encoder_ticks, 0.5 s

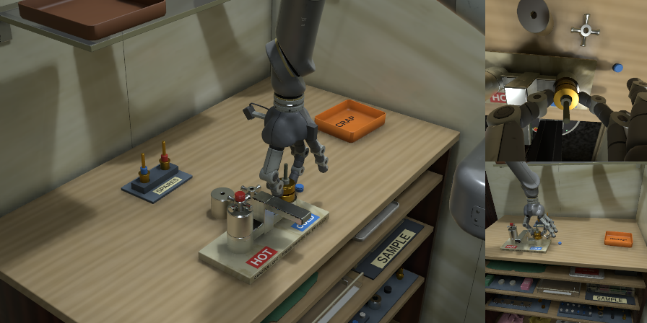R joints -11 57 -26 103 36 36 35, 581 -94 98, 0 -1 -100, 2 -100 1, 35, tips 0 -30 175, 30 103 173, 0 28 178, -30 103 173. Torso joints 908. Camera -88 923 860, 53 -68 -51, -79 -61 0
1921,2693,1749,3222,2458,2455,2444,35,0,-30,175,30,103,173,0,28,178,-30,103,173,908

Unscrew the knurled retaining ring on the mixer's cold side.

2049,2656,1907,3223,2229,2384,1963,20,0,-20,172,30,96,176,0,10,172,-30,96,176,908
